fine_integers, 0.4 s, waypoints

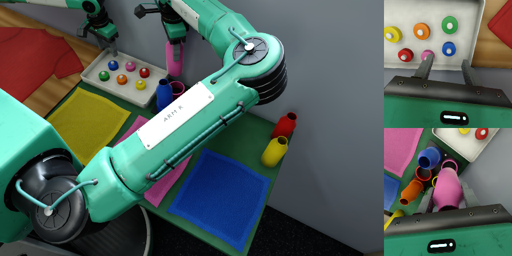R 599 -81 232, -2 -1 -100, 63 78 -2, 54. L 564 207 106, 0 0 -100, 1 100 0, 60. Base. Camera 76 -476 841, 44 26 -86, 56 -83 4
59905,-8058,23162,-10458,-29439,187,5406,56412,20749,10563,108,31411,-56,6008,0,0,0

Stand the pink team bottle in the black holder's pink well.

60139,-7816,15534,-10551,-29353,60,5032,56397,20696,10571,101,31401,-38,6008,22,7,7
